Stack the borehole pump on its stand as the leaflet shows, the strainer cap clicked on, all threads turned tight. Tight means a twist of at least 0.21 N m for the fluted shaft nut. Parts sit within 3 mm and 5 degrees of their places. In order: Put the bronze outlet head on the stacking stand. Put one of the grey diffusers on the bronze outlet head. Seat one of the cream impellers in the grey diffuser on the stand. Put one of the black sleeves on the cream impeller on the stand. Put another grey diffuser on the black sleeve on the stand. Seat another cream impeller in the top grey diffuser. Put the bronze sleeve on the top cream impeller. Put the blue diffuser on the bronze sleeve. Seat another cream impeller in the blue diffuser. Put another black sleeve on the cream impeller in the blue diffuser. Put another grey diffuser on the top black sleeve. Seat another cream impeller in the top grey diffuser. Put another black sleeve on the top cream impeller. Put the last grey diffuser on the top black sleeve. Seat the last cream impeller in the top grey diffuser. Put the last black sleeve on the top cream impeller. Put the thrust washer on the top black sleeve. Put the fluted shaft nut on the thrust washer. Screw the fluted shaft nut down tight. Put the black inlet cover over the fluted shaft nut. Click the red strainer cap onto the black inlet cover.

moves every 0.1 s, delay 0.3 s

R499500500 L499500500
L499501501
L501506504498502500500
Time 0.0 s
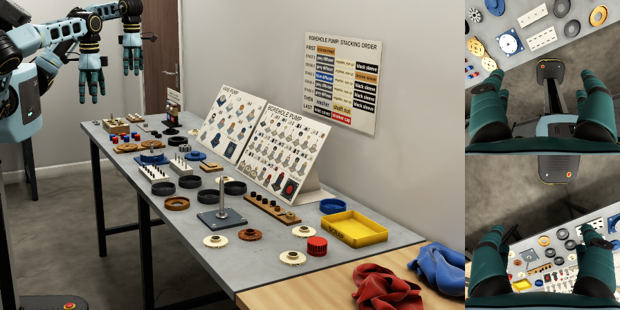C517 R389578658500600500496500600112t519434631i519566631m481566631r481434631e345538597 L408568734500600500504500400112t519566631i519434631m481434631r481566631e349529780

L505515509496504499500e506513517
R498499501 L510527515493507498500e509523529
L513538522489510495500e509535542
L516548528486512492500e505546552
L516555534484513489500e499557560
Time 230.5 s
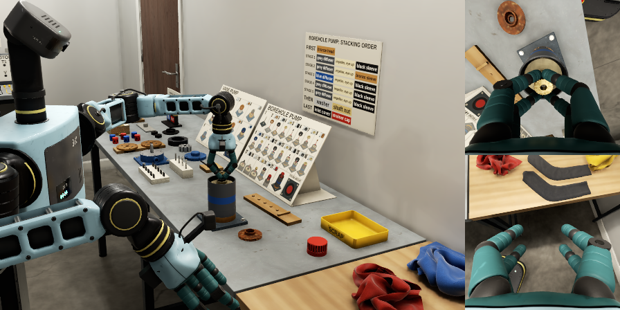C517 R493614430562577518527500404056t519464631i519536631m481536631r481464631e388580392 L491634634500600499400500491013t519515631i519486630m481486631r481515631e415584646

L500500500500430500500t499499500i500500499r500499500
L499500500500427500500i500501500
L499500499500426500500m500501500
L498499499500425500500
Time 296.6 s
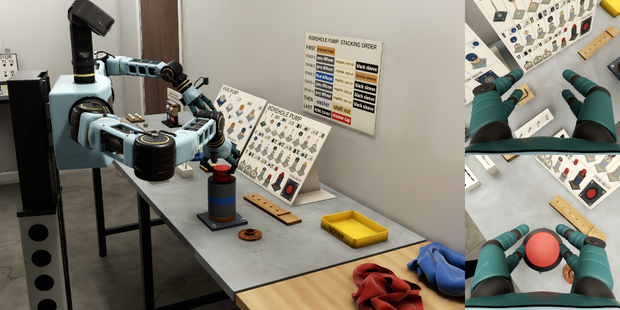C517 R491628636515577563597499478039t519472631i519528631m481533632r481468631e455588531 L477614738564576491486500401059t519538631i519463631m481459631r481542631e368569761

hold
R500510499m500457483
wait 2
Rt500491500i500509500m500478495r500521495
Rt500483499i500516500m500517499r500483499
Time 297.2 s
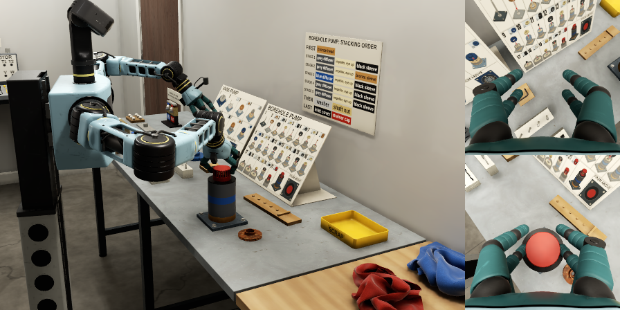C517 R491628636515577562597499478039t519472631i519528631m481533632r481468631e455588531 L477614738564576491486500401059t519538631i519463631m481459631r481542631e368569761

Rt500485500
Rm500517499r500483499
Rm500509499
Ri500502500m500499500r500499500
Rm500496500r500503500
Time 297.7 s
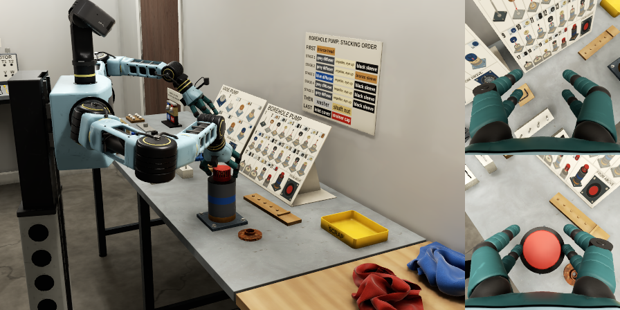C517 R492631636514577562597500478070t519456631i519543631m481548631r481453631e455589531 L478614737564577491486500401059t519538631i519463631m481459631r481542631e368569761

Rr500504501
Rm500497500
R499500499r500502500
hold
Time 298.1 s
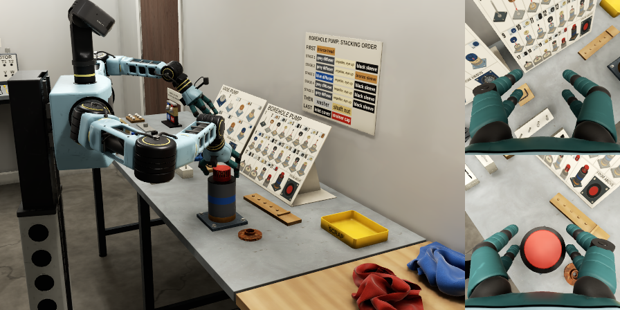C517 R491631636514577562597500478072t519456631i519544631m481546631r481454631e455589531 L478614737564577491486500401059t519538631i519463631m481459631r481542631e368569761

hold
hold
hold
hold
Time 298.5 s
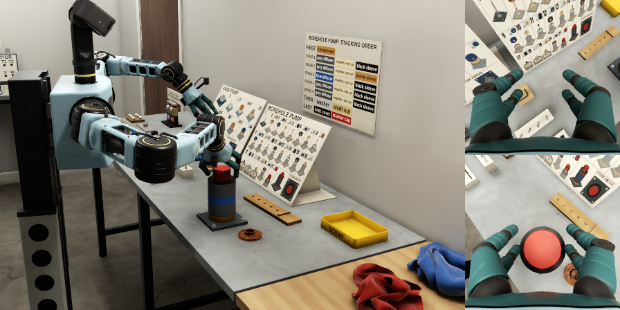C517 R491631636514577562597500478072t519456631i519544631m481545631r481456631e455589531 L478614737564577491486500401059t519538631i519463631m481459631r481542631e368569761

R499500499
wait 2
R499487499t500502500i500496500m500495500r500504500
R500474496500502500500t500507500i500489500m500488500r500512500
R506468481500507500500t500503500i500495500m500495500r500506500
R512469464500514500500t500499500i500502500m500502500r500498500
R518476448500520500500i500506500r500494500
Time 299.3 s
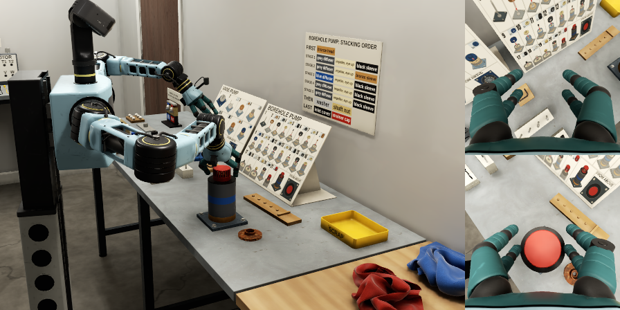C517 R492628636515577562597500477066t519458631i519541631m481541631r481459631e455588530 L478614737564577491486500401059t519538631i519463631m481459631r481542631e368569761

R522482439500524500500
R523488435500525500500
R523490434500526500500r500499500
R523492433500526500500m500501500
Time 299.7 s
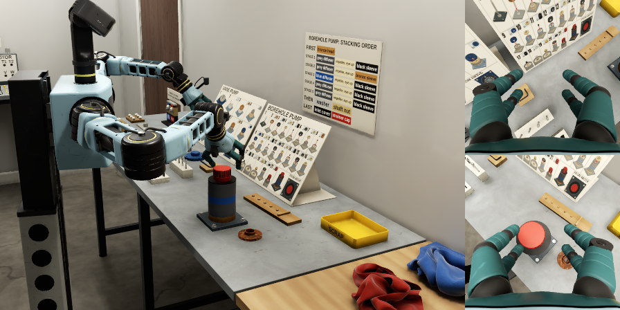C517 R497619622526577559592500460068t519457631i519542631m481542631r481458631e446584523 L478614737564577491486500401059t519538631i519463631m481459631r481542631e368569761

R522492433499526500500
R520493434499526500500
R518493436499525500500
R516493443500523499500
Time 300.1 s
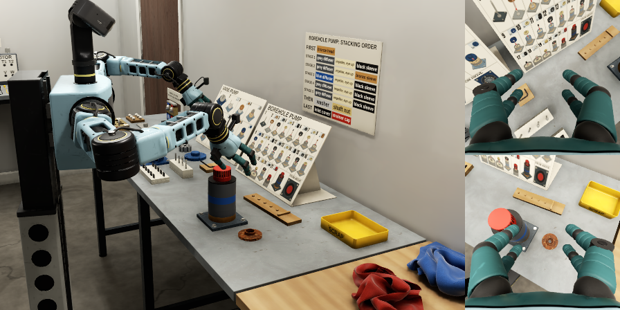C517 R505616601541577550577500436069t519457631i519543631m481543631r481457631e433582516 L478614737564577491486500401059t519538631i519463631m481459631r481542631e368569761

R513494453500519499500
R508496469
R504498483499507500500
hold
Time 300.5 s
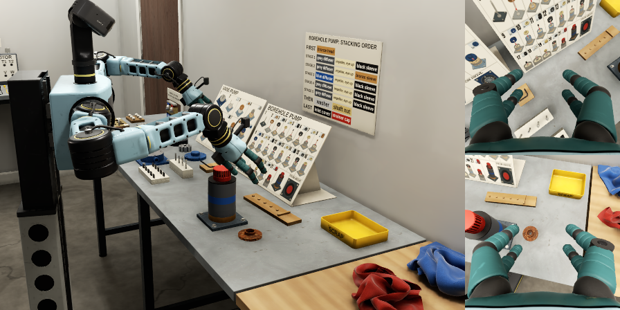C517 R511614581553576537556500417069t519457631i519543631m481543631r481457631e424580513 L478614737564577491486500401059t519538631i519463631m481459631r481542631e368569761

hold
R499500500500500500500
hold
hold
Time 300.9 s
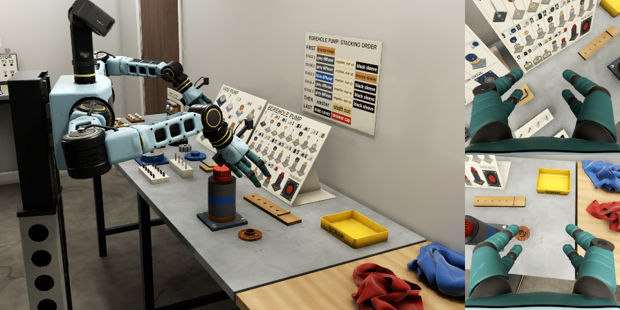C517 R512614578554577534553500415069t519457631i519543631m481543631r481457631e422580512 L478614737564577491486500401059t519538631i519463631m481459631r481542631e368569761

hold
hold
hold
hold
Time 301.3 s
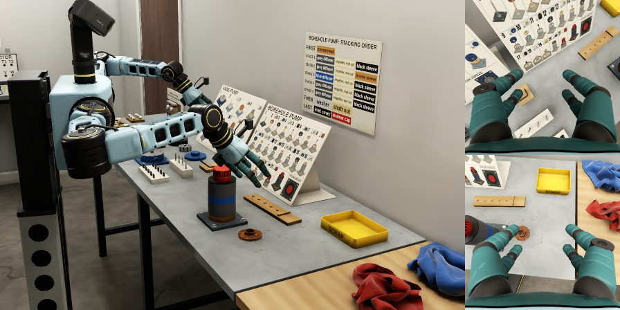C517 R512614578554577534553500415069t519457631i519543631m481543631r481457631e422580512 L478614737564577491486500401059t519538631i519463631m481459631r481542631e368569761

hold
hold
hold
